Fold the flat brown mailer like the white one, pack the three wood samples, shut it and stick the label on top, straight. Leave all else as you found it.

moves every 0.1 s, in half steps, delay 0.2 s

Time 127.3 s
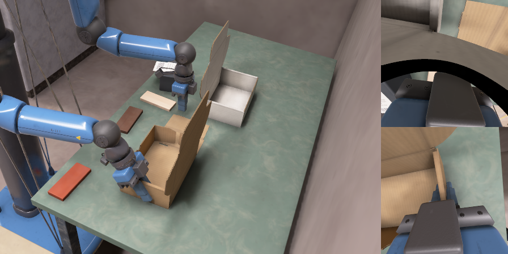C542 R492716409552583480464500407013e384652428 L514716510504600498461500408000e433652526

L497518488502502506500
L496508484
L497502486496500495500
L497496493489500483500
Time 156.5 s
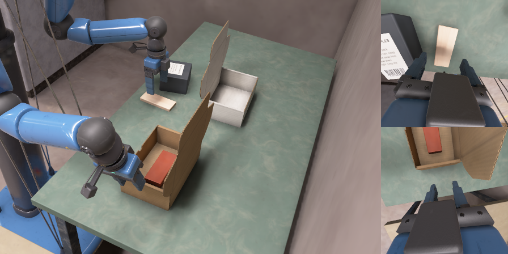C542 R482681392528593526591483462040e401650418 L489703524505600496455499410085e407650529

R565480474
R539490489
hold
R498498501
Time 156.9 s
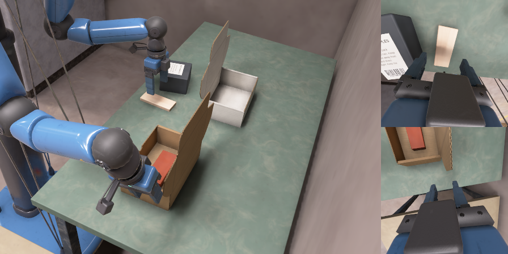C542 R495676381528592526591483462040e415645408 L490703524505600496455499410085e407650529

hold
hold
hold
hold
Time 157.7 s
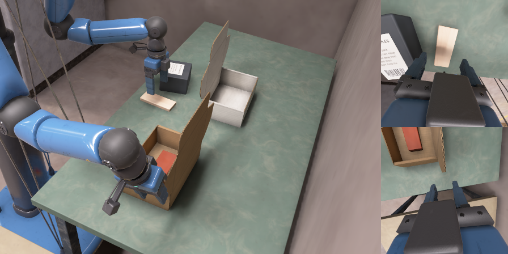C542 R497676381528592526591482462040e416644408 L490703524505600496455499410085e407650529

hold
L500504500
L502512499
L502528499
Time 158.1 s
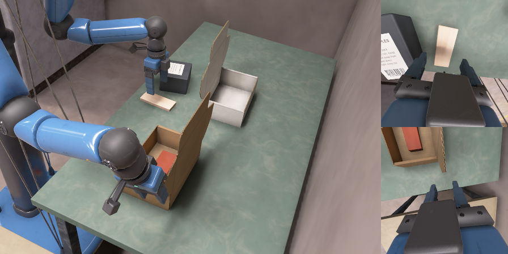C542 R497676381529592526591482462040e416644408 L490703524505600496455499410085e407650529

L503544497
L503554497500502500500
L503554497
L502546499
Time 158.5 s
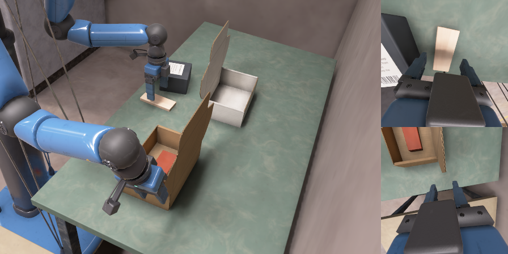C542 R497676381529592526591482462040e416644408 L490711524505600496455499411085e407650529

L502534499
L500520500
hold
hold
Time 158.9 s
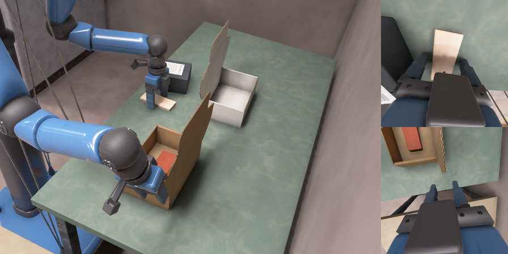C542 R497676381528592526591482462040e416644408 L491720523505600496455499411085e408651529

hold
L498502501500500500460
L498502501500500500460
L498502501498500501460
hold
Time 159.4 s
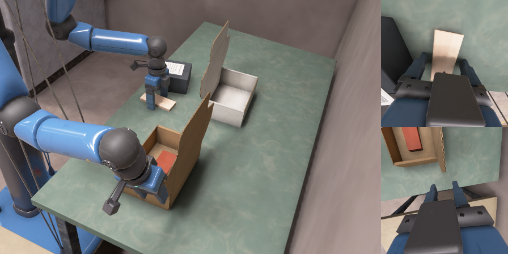C542 R497676381528592526591482462040e416644408 L491720523506600497454500411085e408651529

L499502498498500501465
hold
hold
hold
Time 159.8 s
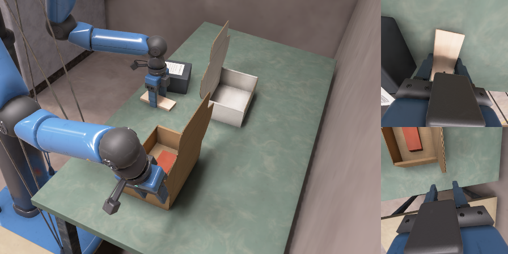C542 R497676381528592526591482462040e416644408 L491720524506600496454499411054e408651529

L499496498
L498488501
L501472502
L500454500
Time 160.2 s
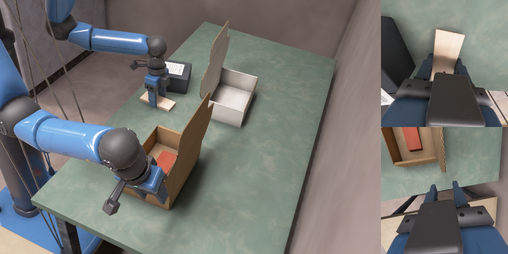C542 R497676381528592526591482462040e416644408 L490720523505600496454499411054e408651529

L498442501
L498440501
L499450503
L501466502
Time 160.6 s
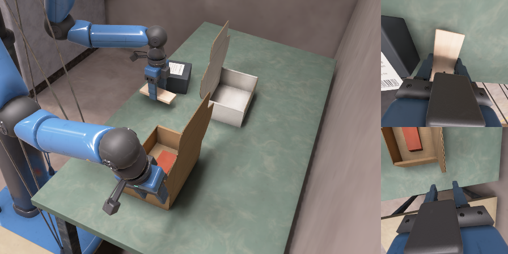C542 R497676381528592526591482462040e416644408 L490709524506600496454499411054e407650529

L500482500
L500492500
hold
hold
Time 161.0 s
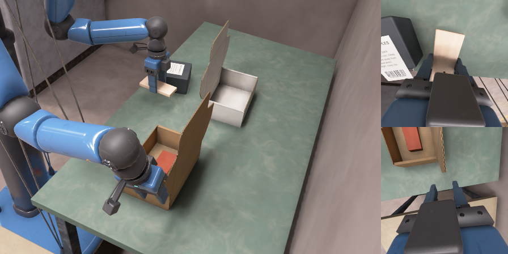C542 R497676381528592526591482462040e416644408 L490703524506600496454499411054e407650529

hold
L502492471500514500500
L502482439499530498500
L503478415499542498500
L504476397497550499500
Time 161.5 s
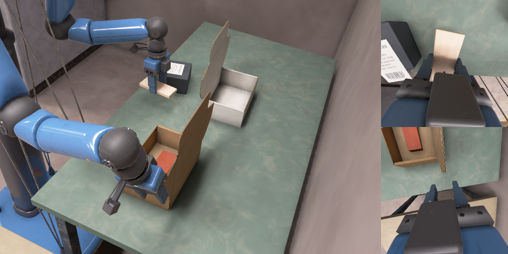C542 R497676381528592526591482462040e416644408 L490702520505600496448499415054e408651529

L508478389497554499500
L509480389497554499500
L509484389497554499500
L513488387497556499500
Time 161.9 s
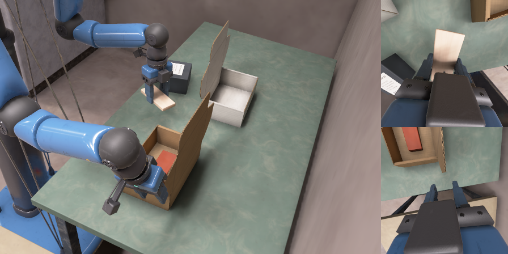C542 R497676381528592526591482462040e416644408 L492697497505600493420500440054e415652532

L513492387497556499500
L514496389497554499500
L514498389500554500500
L515500391500554500500
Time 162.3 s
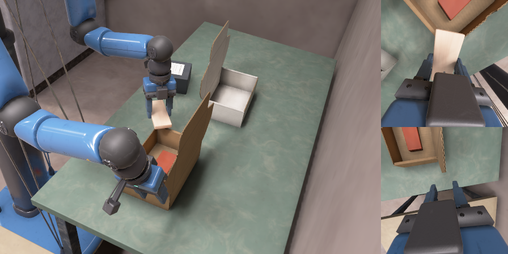C542 R497676381528592526591482462040e416644408 L494695473502600491403500478054e428652526

L517502390500556500500
L516508395500554500500
L514520411500544500500
L510536434500534500500
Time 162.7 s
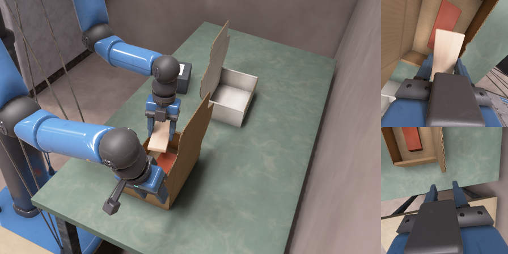C542 R497676381528592526591482462040e416644408 L498696449498600492402500519054e441649512

L506556465500518500500
L501568491
L501556502
L500534504499500498516
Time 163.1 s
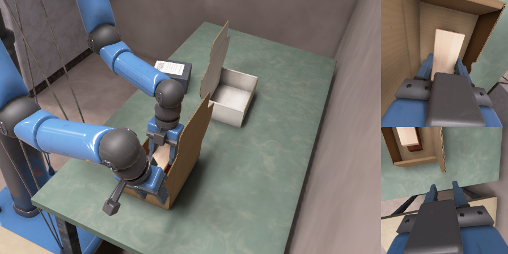C542 R497676381528592526591483462040e416644408 L499706436496600494408499539054e449645501

L501514502
L498504501
L500500500
hold
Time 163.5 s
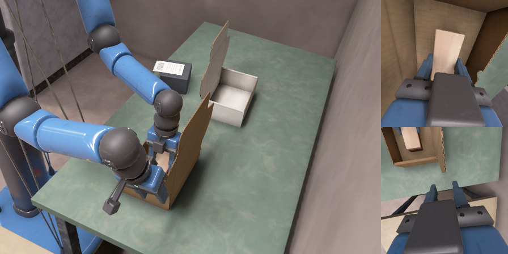C542 R497676381528592526591482462040e416644408 L499712437497600493408500539054e449645501

hold
L500496500
L500482500
L498462501498500501470
L496438506
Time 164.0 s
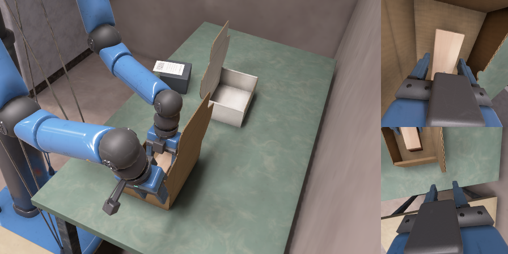C542 R497676381528592526591482462040e416644408 L499712437497600493408500539070e449645501

L490422513496502500500
L459432523491504499500
L425452534491506499500
L404470534491504499500
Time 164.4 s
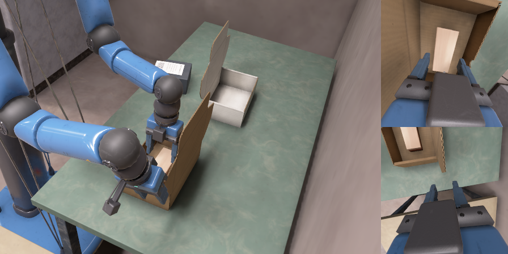C542 R497676381528592526591483462040e416644408 L498699438497600491408501540070e447646503

L397482532489502500500
L396488537489502500500
L406490544489502500500
L439486557487502499500
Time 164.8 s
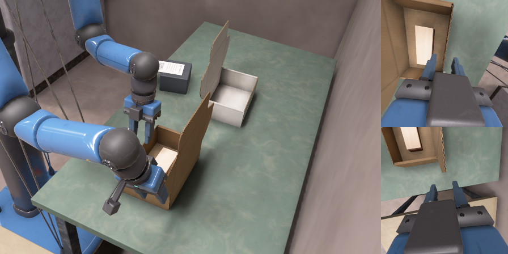C542 R497676381528592526591483462040e416644408 L480692445498599483409505542040e434651517

L484482567485502500500
L537480565487500499500
L577480553489498500500
L597482539494498500500
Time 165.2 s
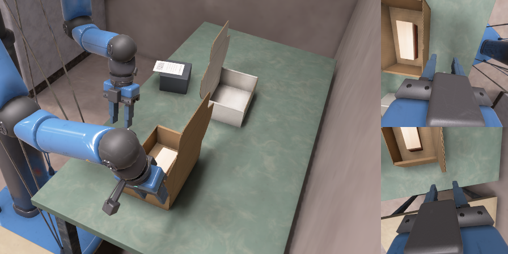C542 R497676381529592526591482462040e416644408 L467688457499596473410511542040e420652534

L605484531496500500500
L608484528496500500500
L608482528497498499500
L605482527497498497500
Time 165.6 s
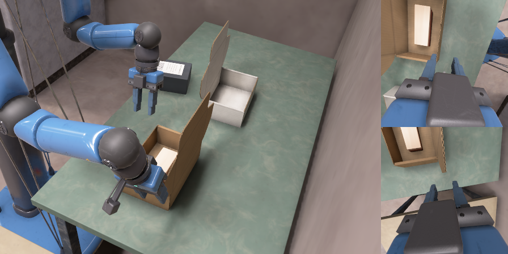C542 R497676381529592526591482462040e416644408 L486684467499594467410513541040e423652529

L607482524
L607484524497498499500
L607484520
L605484521497500499500
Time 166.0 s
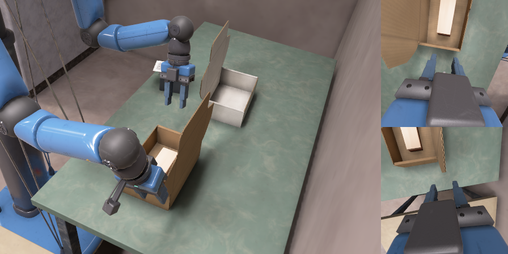C542 R497676381529592526591482462040e416644408 L509680473500593464409515540040e439651522

L596484520497500499500
L571488515
L542492509499498498500
L517496504
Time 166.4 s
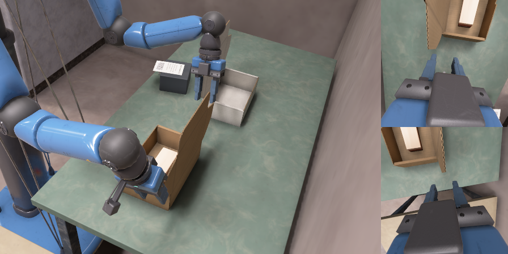C542 R497676381528592526591482462040e416644408 L532677477500592462409516539040e458646519

L504496500
L500498500
hold
R501500502 L497500499
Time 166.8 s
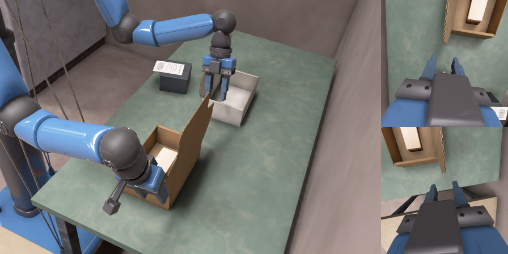C542 R497676381528592526591482462040e416644408 L538676478501592461409517538040e463643519

R504498509501500502500 L494500491
R509498522501500504500 L489498478501500504500
R516496539503500507500 L482496460503500507500
R521496554504500509500 L477494447504500509500
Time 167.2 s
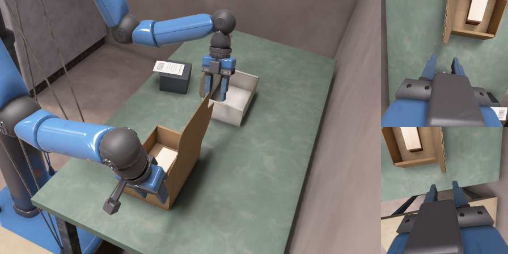C542 R497676382528592526591483462040e416644408 L537676478501592462409517538040e462644519

R524496561504500509500 L474496439504500509500
R524494559504500509500 L474496441504500509500
R518494545503500507500 L480494454503500507500
R509496529501500504460 L486496471501500504460
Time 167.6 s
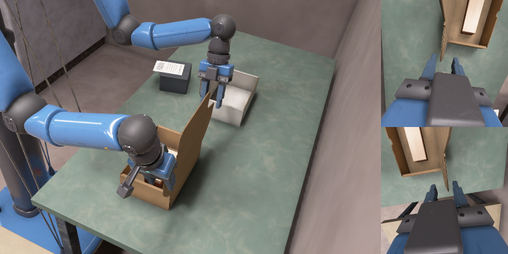C542 R502675393522593528592490462040e420643410 L533675467495593464408510539040e463642514

R503498514 L493498488
L497498497
R500500500
R500500500
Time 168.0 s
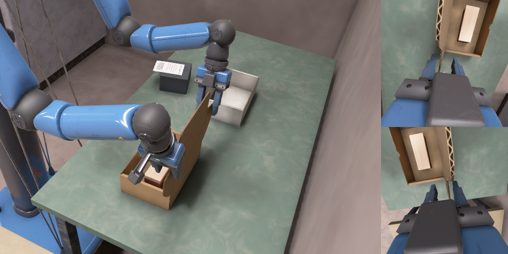C542 R504674400519594529592494462040e423642412 L530675460492594466408506539040e464642511

hold
hold
hold
hold
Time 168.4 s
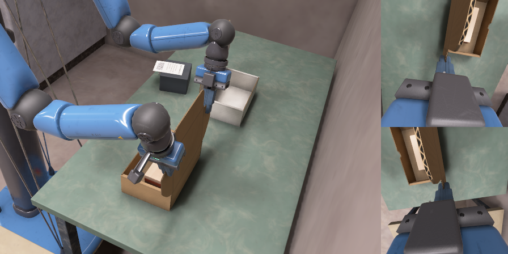C542 R504674400519594529592493462002e423642412 L529674460492594466408506539002e464642511

R498502501501508502500 L498500501501492502500
R497502503503518501500 L496500501499482503500
R491502506503532501500 L490500502499468503500
R488502509503544501500 L486500503500456504500
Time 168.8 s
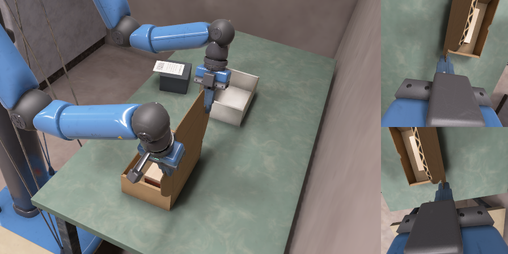C542 R504674400520594529590494458002e423643412 L529674460493593465406505535002e464642511

R485502510504552500500 L484500502497448503500
R485504512504554499500 L484502502496446501500
R486504514503554497500 L483502500496446500500
R486504514502554495500 L482502498496446500500
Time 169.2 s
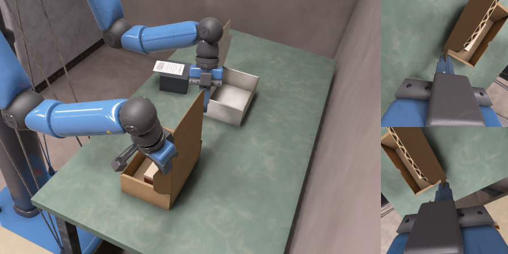C542 R502674401529593522571495430002e416646415 L527675461504593463400505501002e457645513

R486504514503554492500 L482502498493446499500
R487506516503554490500 L482504498492446497500
R489506515503554490500 L481504497492446497500
R490506517504552488500 L480504497490448497500
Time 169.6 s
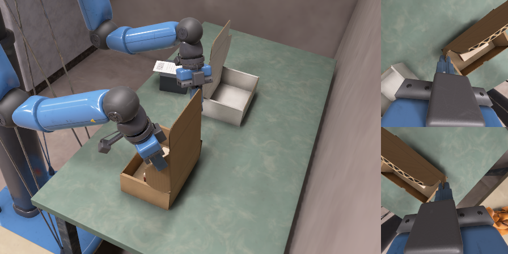C542 R499675404540591509537493407002e406649421 L523675461522591464408507461002e446649517

R488508518505552485500 L481504497488450496500
R488508518505552485500 L481506495488450496500
R488508518506550483500 L479506496486448497500
R488510518505548481500 L479508496483450494500
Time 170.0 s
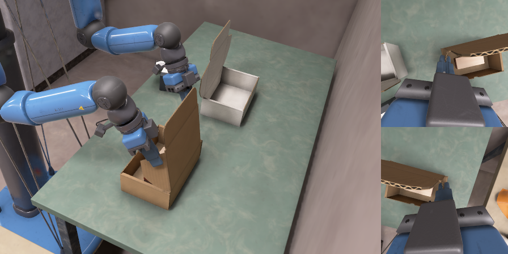C542 R497675407549587493496494400002e395652426 L519676460540586469431506428002e435651521

R484514519505542474500 L476510499480458488500
R480520519500536468500 L473516502478464483500
R471528518495526459500 L468526506476474473500
R465534516489514455500 L464532512477486464500
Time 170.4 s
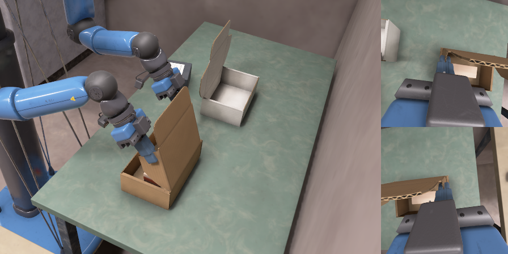C542 R494677410558577476462500408002e384652428 L515678460559577475461499408002e426652527

R467538513487506456500 L467534513480494461500
R470538512486502460500 L472532511483498464500
R476538510483500464500 L478532511484500465500
R481536507485498467500 L484532509487500468500
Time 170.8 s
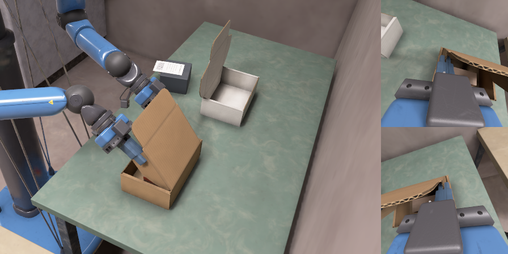C542 R487684414578551463454507412002e364650426 L507684462581551470469493405002e414650543

R483536507484498472500 L486532508490502470500
R485536506485498474500 L488532507491502471500
R486536503485496474500 L489530504491502471500
R489532504487496479522 L492524501495504476522
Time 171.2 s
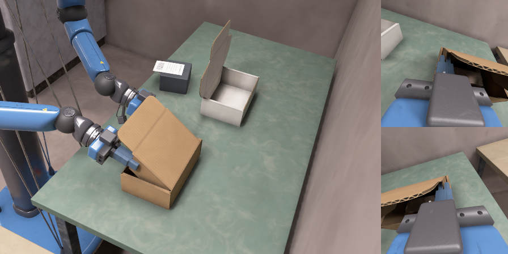C542 R483690415588525460457507410002e358648422 L504691464590525465466493406002e412649549

R493520505494498490500 L496512500497504488500
hold
hold
R500500500
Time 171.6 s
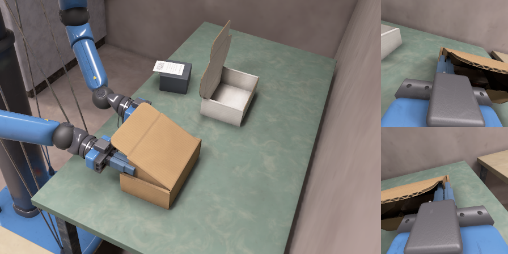C542 R482695416591509460459505409013e361649422 L502695464592510463463495407009e415650547

hold
R496500500500500504500 L497498503501500504500
R488496503502500510500 L488496507506500509500
R475492508505498517500 L475492512510502515500
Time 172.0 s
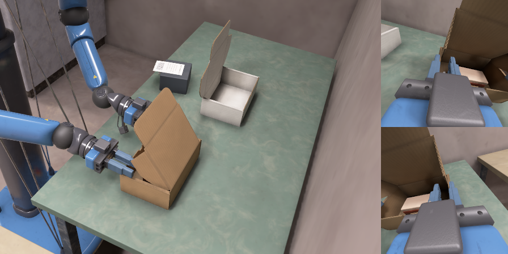C542 R482695416591510460460505409024e361649422 L502695464592511463463494407024e414650547

R458488513507496527500 L459486521517502526500
R449484507507498534500 L448476525523506530500
R469484476503502529500 L452448515527510526500
R497484439498504522500 L462420502533516517500
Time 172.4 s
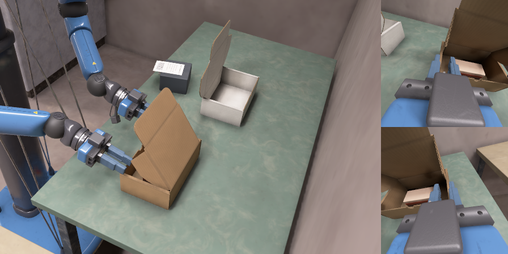C542 R475693418589527462460502408024e354646418 L495693468589529463462498407024e412647555

R518484411493508514500 L470406488537520511500
R530484398489510511500 L477400479542524507540
R540486394489508511500 L481402464543526506540
R545486396489506511476 L485408452545528506540
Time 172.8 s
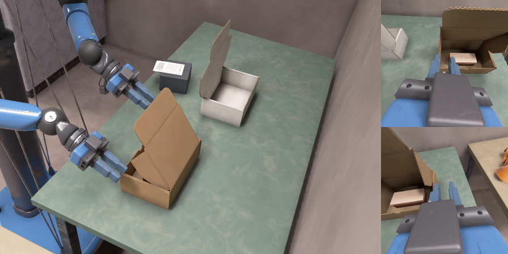C542 R474690403582539458457494410024e349645426 L486675468579548463450516415024e410644564

R554490403489502515500 L489422440547532505540
R568496417490496519500 L495434427548532502540
R584506447493484524500 L502446413547532499540
R593514480497474529500 L509456408543532496530
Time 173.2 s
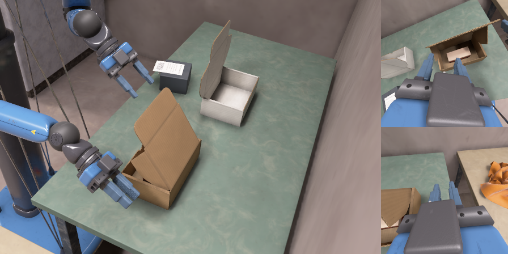C542 R486687381577543453456482412023e363649435 L483656457569564465432539438059e417649550

R588520515500462528500 L514454415539532491500
R575524541504454526500 L514454432532528489500
R559526556505450524500 L507470463519516493500
R547526559506448521500
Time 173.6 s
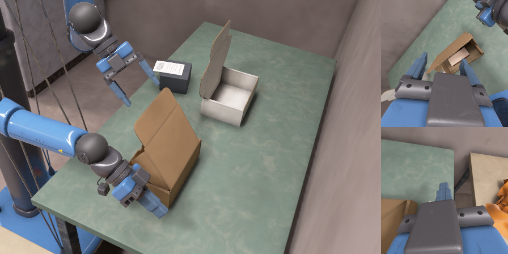C542 R505691379576557469481475405000e384652428 L485646438564571471423557471089e428652520

R536524557507448519500
R527522552509448516500
R520524544509448516500
R515522537508448514500
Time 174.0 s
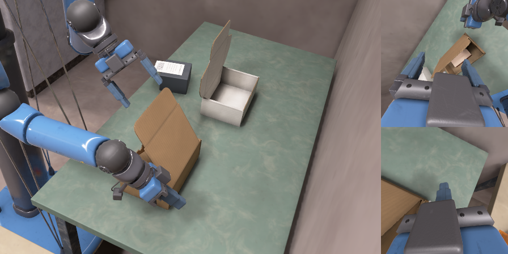C542 R515696391572569502522479405000e398651423 L486643435564571472424560478094e430651512

R508518531507446512500
R501518525507446512500
R497516520505448513500
R493514514504448511500
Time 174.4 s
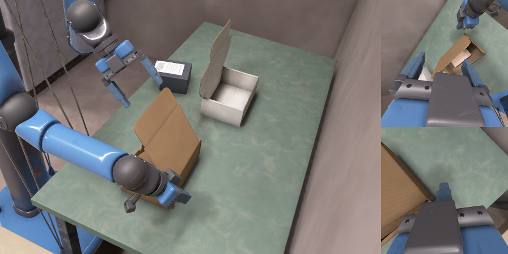C542 R518701399558575532560488421000e411648416 L486643435564571472424560477094e430651512

R490514508506448510500
R488516507506452509500
R487520516505464507500
R486526525501480504500
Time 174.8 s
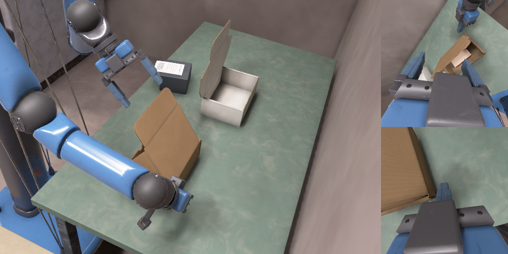C542 R516704402534577554586497449000e426640407 L486643435564571472424560477094e430651512

R489524526501492502500
R493518520
R497508510 L498498501
R499502503
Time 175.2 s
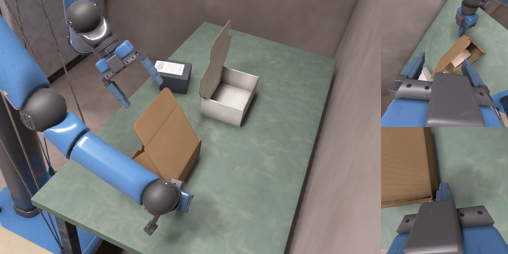C542 R514709407525576560592500462000e433635404 L486643435564571472424560477094e430651512

hold
hold
hold
hold
